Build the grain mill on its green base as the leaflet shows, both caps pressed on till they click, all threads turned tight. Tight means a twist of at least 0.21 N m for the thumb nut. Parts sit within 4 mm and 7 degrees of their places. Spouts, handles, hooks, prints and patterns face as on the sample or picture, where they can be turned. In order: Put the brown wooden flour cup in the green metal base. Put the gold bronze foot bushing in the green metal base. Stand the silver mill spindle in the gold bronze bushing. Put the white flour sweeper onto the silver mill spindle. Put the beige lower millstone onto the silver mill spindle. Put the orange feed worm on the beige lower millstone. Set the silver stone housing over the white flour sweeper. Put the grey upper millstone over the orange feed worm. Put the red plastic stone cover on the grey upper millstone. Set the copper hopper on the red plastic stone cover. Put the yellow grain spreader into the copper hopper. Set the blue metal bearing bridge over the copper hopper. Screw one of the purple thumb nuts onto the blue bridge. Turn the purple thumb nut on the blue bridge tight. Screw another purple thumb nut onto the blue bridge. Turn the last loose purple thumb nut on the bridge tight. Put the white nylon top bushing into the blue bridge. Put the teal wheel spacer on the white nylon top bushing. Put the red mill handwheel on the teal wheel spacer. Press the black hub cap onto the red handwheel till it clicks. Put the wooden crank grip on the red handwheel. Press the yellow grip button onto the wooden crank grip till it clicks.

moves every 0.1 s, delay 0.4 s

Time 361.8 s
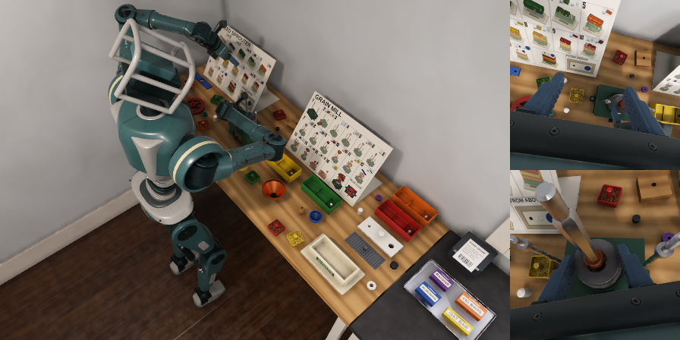C552 R494810566542571556580500440057e517763477 L476753592545582535562500422078e379705593

R500501500
R500502500
R500504500
R500504500
R500505500
R500504500
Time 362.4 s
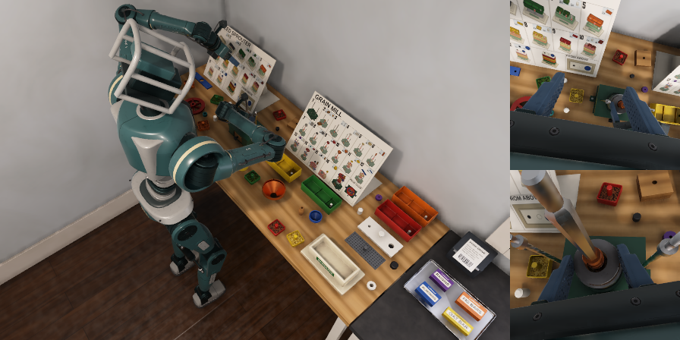C552 R494811566542571556580500440057e517763477 L476753592545582535562500422078e379705593

R499503500
hold
hold
hold
